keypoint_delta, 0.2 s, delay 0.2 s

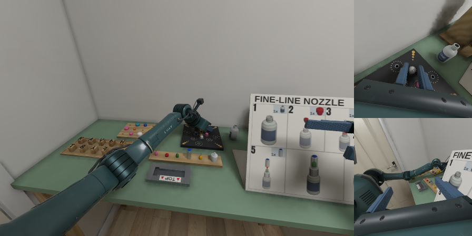R 296 150 214, -95 7 31, 32 12 94, 110. L 157 356 579, 65 63 43, 55 0 -84, 25. Base. Camera 1212, 0 46 89, 100 0 0

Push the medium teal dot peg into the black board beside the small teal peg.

R500500500 L471474504499501498499501498 B500500500
